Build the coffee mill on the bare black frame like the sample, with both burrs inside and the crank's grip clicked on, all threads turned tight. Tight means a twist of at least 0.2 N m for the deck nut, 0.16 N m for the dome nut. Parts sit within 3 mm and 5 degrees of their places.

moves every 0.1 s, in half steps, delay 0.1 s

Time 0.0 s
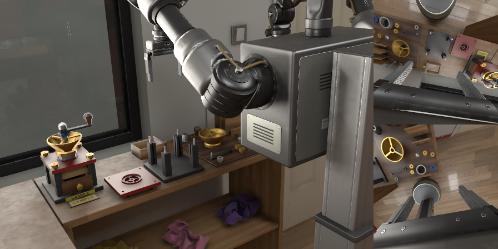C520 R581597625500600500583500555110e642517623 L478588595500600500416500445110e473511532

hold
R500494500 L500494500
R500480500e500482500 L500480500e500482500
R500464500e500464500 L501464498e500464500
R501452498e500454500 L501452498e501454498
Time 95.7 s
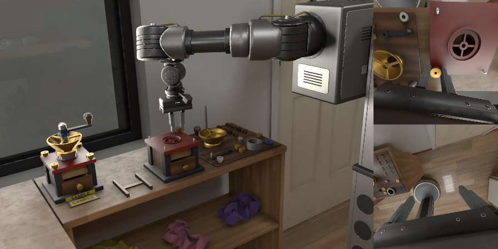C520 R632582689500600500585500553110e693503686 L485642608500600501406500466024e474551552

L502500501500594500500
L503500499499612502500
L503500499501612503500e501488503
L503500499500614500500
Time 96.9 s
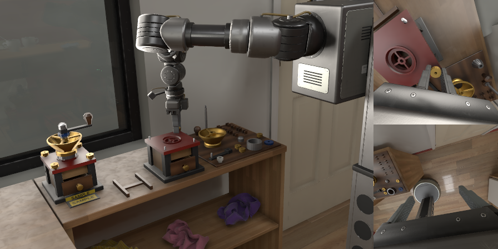C520 R632582689500600500585500553110e693503686 L484642608500600500528500596024e475544555

L504500497500614500500e502486505
L504500497500614500500
L504500497500614500500
L504500497500614500500e498504495
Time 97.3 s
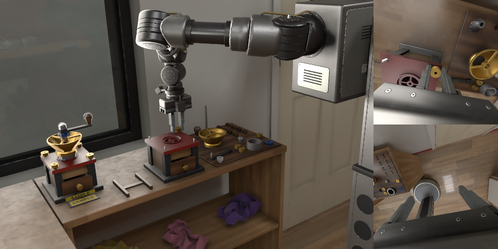C520 R632582690500600500585500553110e693502686 L484642608500600500590500543024e475542556

L504500497502614501500
L504500497502614501500
L502500496499612502500e502500505
L501500498499614502500
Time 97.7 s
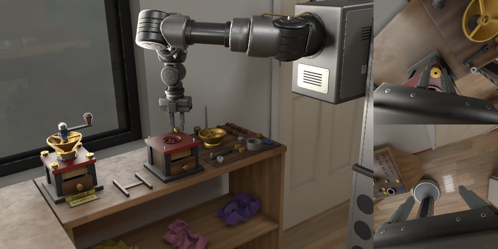C520 R632582689500600500585500553110e693503686 L485642608500600501593500462024e475542556

L501500498499614502500
L501500498500612500500
L501500498500606500510
L501500498500568500500
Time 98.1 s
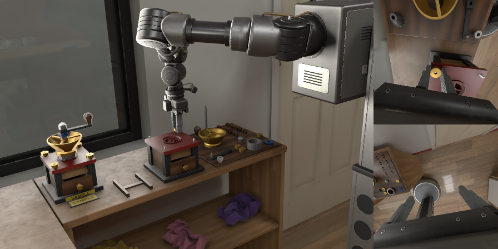C520 R632582689500600500585500553110e693503686 L485642608500600500534500406024e475541557

hold
hold
hold
hold
L500500500500454500500
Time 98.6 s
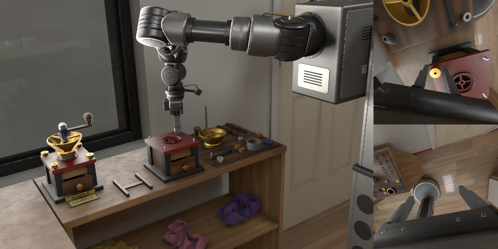C520 R632582689500600500585500553110e693503686 L485642608500600500505500400034e475540557

L500500500500408500500
L500500500500388500500
L500500500500388500500e499508497
L500500500500386500500
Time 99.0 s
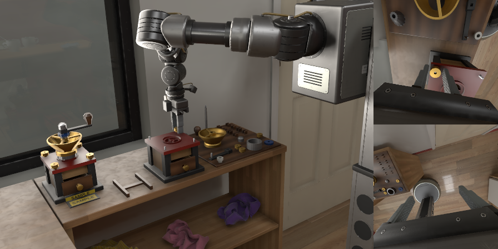C520 R632582689500600500585500553110e693503686 L485642608500600500555500416034e475542556

L500498500500386500500
L500498500500388500500
L501500498500386500500
L500500500500386500500e499510497
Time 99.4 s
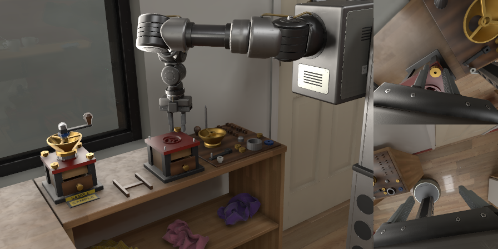C520 R632582689500600500585500553110e693503686 L485642608500600500599500485034e474545555

L500500500500388500500
L500500500501388498500
L501500498501388498500e499508497
Re500498500 L501500498498386499500
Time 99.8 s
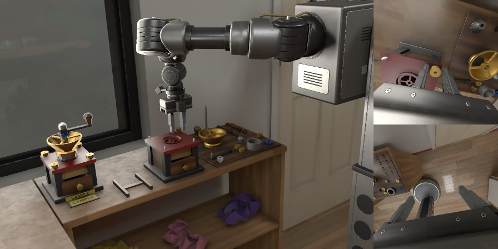C520 R632582689500600500585500553110e693503686 L485642608500600501578500563034e474547553

L502500501498386499500e499506502
L500502500500386500500
L499496502500388500500
L501502498498386499500
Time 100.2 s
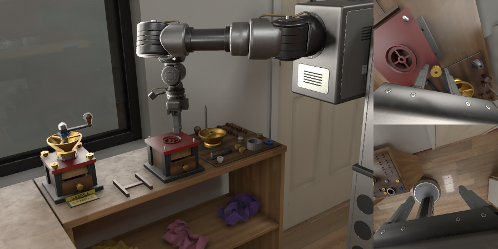C520 R632582689500600500585500553110e693503686 L485642608500600501505499600034e474549553

Re500500500 L500500500500386500500e499506497
L500500500500386500500e499492502
L500498500500388500500
L500498500500388500500e498502499
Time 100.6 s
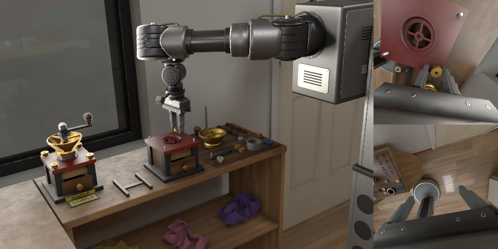C520 R632582689500600500585500553110e693503686 L485642608500600500429500571034e474550553

L500500500501394498500
L500500500501432498500
hold
hold
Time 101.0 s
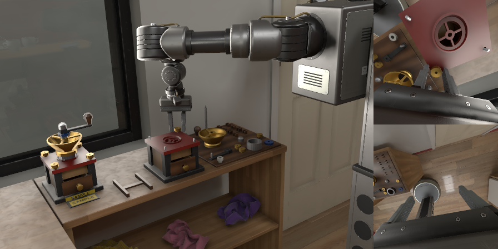C520 R632582689500600500585500553110e693503685 L485642608500600501400500509034e474551552

L500500500500500500466
hold
hold
hold
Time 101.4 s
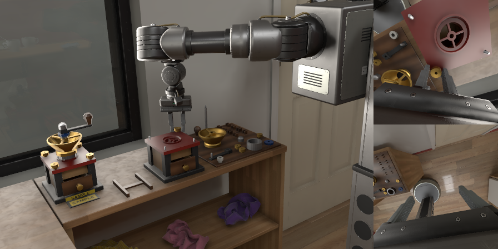C520 R632582689500600500585500553110e693503685 L484642608500600501400500507025e474551552

hold
hold
L503500499500546500500
L503500499500594500500e500486504
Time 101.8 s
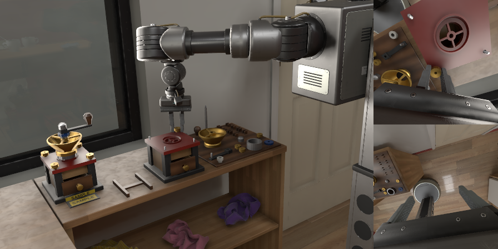C520 R632582689500600500585500553110e693503685 L484642608500600501401500511024e474551552

L503500499500612500500
L503500499499614502500
L503500499499614502500
L503500499500614500500e499488502
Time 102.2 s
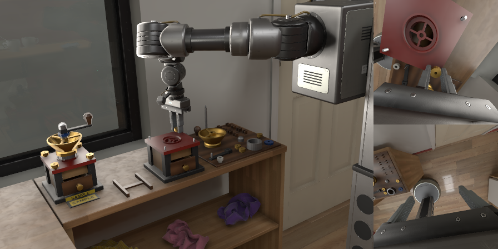C520 R632582689500600500585500553110e693503686 L484642608500600500439500579024e474549553

L503500499500614500500
L503500499502616501500
L503500499502616501500e500486500
L503500499500614500500
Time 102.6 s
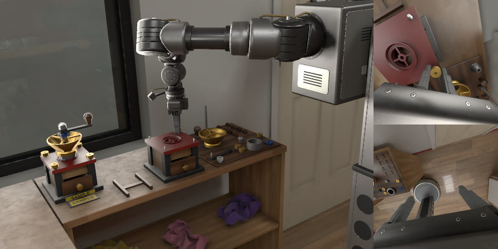C520 R632582689500600500585500553110e693503686 L484642608500600500518500598024e474547554

L503500499500614500500
L503500499500614500500
L503500499500616500500e502484505
L504500497500614500500
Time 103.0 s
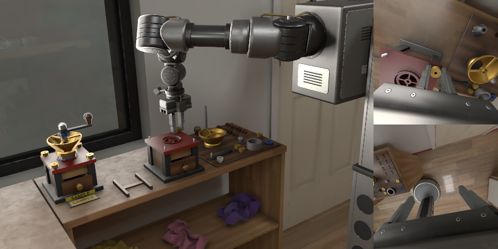C520 R632582689500600500585500553110e693503686 L484642608500600500585500553024e474545555

L504500497500614500500
L503500499500614500500
L503500499502614501500
L503500499502614501500e499500497
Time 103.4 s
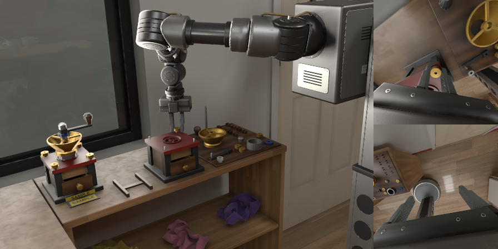C520 R632582689500600500585500553110e693503686 L484642608500600500596500472024e475542556

L501500498501614503500
L501500498499614502500
L501500498499614502500
L501500498500604500510
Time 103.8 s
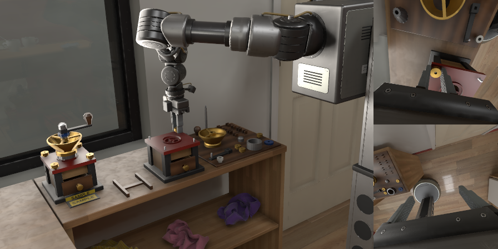C520 R632582689500600500585500553110e693502686 L485642608500600500543500410024e475541556

L501500498500566500500
L501500498500526500500
hold
hold
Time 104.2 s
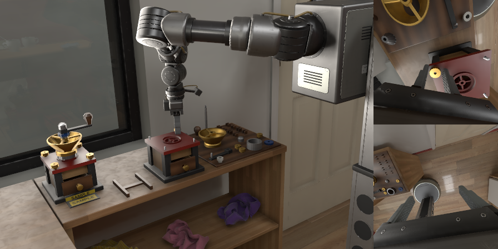C520 R632582689500600500585500553110e693502686 L485642608500600500504500400034e475540557

hold
L500498500500454500500e499498497
L500498500500408500500
L500500500500388500500
L500502500500388500500
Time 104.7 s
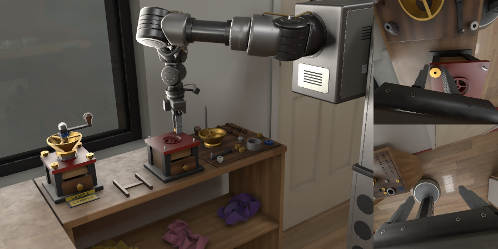C520 R632582689500600500585500553110e693502686 L485642608500600500536500407034e475541556

L500500500501390498500e497510492
L500500500501388498500
L500500500500388500500
L500500500498388499500
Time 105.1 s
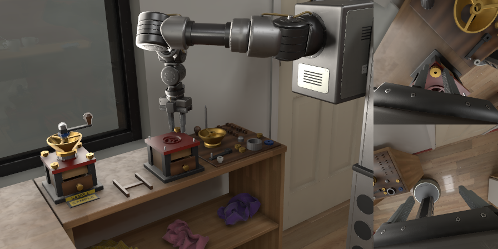C520 R632582689500600500585500553110e693503686 L485642608500600501593500463034e475543555

L501498498498388499500e499510497
L501500498500388500500
L500500500500388500500
L500500500500388500500e499506497
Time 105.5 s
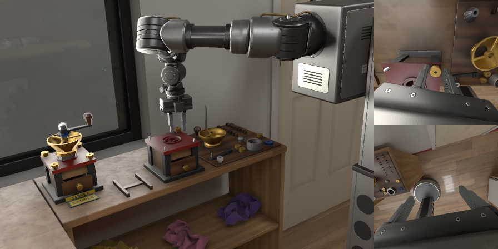C520 R632582689500600500585500553110e693502686 L485642608500600500590500543034e474546554

L500500500500388500500
L502498501500388500500
L501500498498388499500
L500500500501390498500
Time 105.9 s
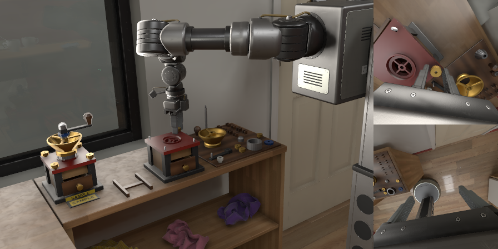C520 R632582689500600500585500553110e693503686 L485642608500600500529500596034e474548553

L500502500500390500500e498508499
L500500500500390500500
L500500500498388499500
L500500500499388497500e499494502
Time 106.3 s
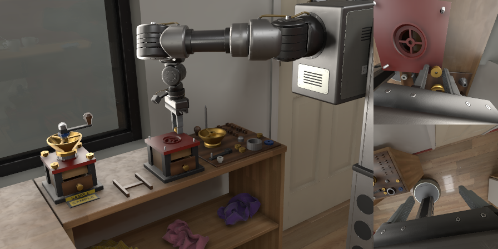C520 R632582689500600500585500553110e693503686 L485642608500600501450499587034e474551553

L500500500500388500500
Re502500501 L500498500500388500500e500496500
L501500498500388500500
L500498500500388500500e500496500
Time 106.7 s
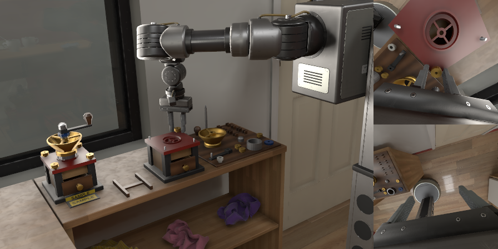C520 R632582689500600500585500553110e693503686 L485642608500600500403500523034e474550553

Re500498500 L500500500501390498500e501492503
L500500500501396498500
L500500500500434500500
L500500500500474500500
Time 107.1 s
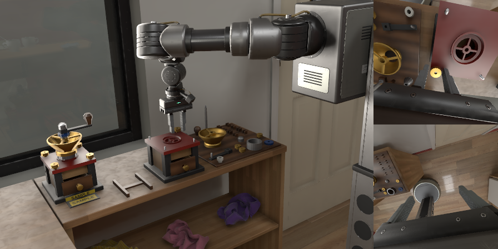C520 R632582689500600500585500553110e693502686 L485642608500600501416500446034e474550553

hold
L501500498500500500466
hold
hold
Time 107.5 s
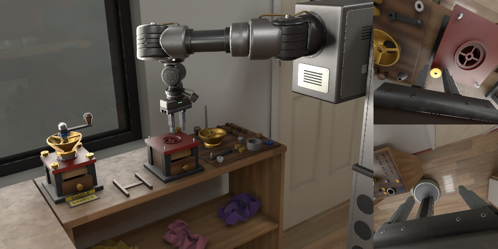C520 R632582689500600500585500553110e693502686 L485642608500600501423500437034e474551553

hold
hold
hold
L500500500500548500500
L500500500500594500500e503490504
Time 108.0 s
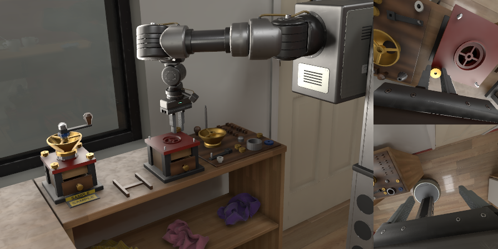C520 R632582689500600500585500553110e693502686 L485642608500600501420500440024e474551552

L502500501500610500500
L502500501500612500500
L502500501500614500500e500486504
L502500501499614502500
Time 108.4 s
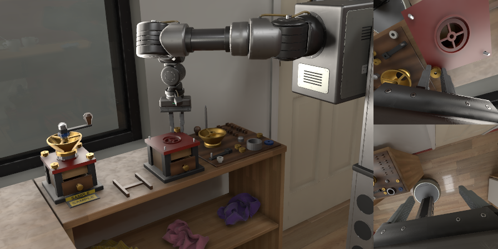C520 R632582689500600500585500553110e693502686 L484642608500600500401500516024e474549553

L502500501501614503500
L504500502502614501500e501488503
L504500500500612500500
L504500500500612500500
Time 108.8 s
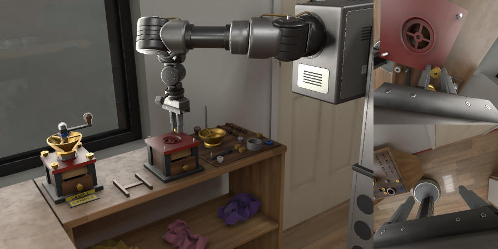C520 R632582689500600500585500553110e693503686 L484642608500600500445500584024e474546554

L504500500500612500500
L504500500500614500500e502486505
L504500500500614500500
L505500498500614500500
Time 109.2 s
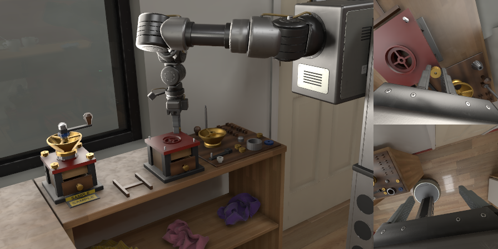C520 R632582689500600500585500553110e693503686 L484642608500600500525500597024e475544555

L505500498500614500500e501486503
L505500498500614500500e500498500
L504500497500612500500
L504500497500614500500
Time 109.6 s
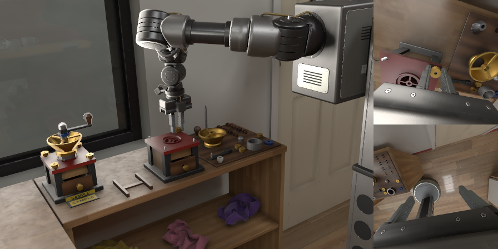C520 R632582690500600500585500553110e693502686 L484642608500600500588500547024e475542556

L504500497500614500500e500502500
L504500497500608500500
L502500496500586500500
L502500496500558500500
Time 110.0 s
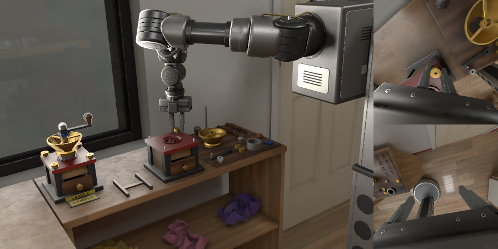C520 R632582690500600500585500553110e693502686 L485643608500600500595500470024e475542556

L502500496500528500500
L502500496500510500500
hold
hold
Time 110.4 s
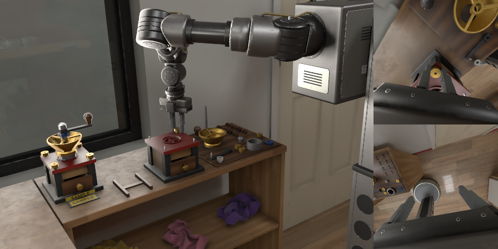C520 R632582690500600500585500553110e693503686 L485643608500600500588500453024e475541556

L502500496500502500510
hold
hold
hold
L500490500
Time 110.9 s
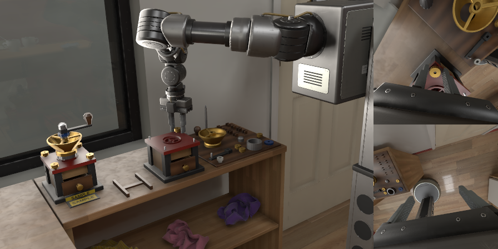C520 R632582689500600500585500553110e693503686 L485643608500600500588500452034e475541556

L500476500
L511458506500496500506
L530446516500490500500
L556460527500482500500
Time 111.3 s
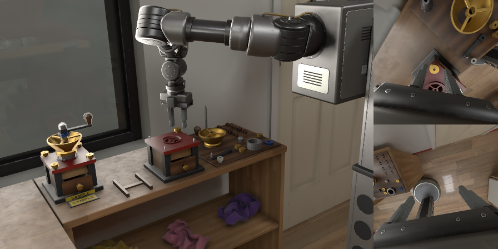C520 R632582689500600500585500553110e693503686 L486636608500600500589500454040e475539555

L579492539500474500500
L588520547498470499500
L592530548498470499500
L593532547500470500500
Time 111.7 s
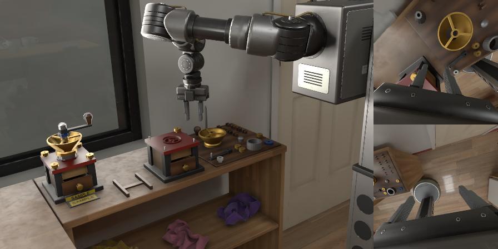C520 R632582689500600500585500553110e693502686 L503636617500600500596500471040e478538566

L593532547500470500500
L593532547500470500500e544526589
L593532547500468500500e551526588
L592532548500468500500e554530583
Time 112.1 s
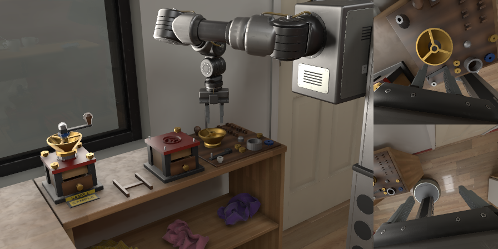C520 R632582689500600500585500553110e693502686 L522642627500600500600500493040e486544585

L593534547501470498500e555534576
L589534545501470498500
L591534546502470501500
L589534545502470501500
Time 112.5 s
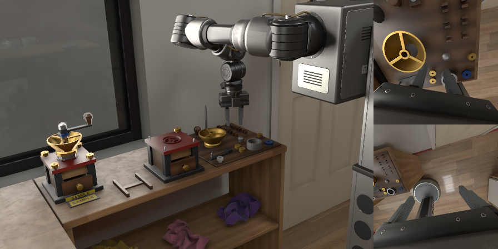C520 R632582689500600500585500553110e693502686 L542650637500600500599500516040e498551602

L589536545500470500500
L582536541500472500500
L573534536500476500500
L556528527501482498500
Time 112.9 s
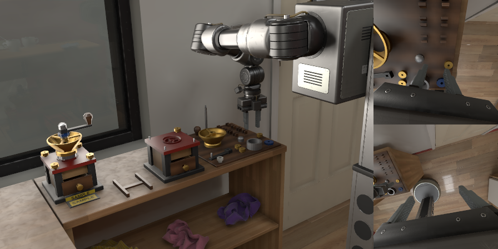C520 R632582690500600500585500553110e693502686 L561658646500600500593500537040e514560615

L536520517501488498500
L518510509
L507504504
L502500501502500501500
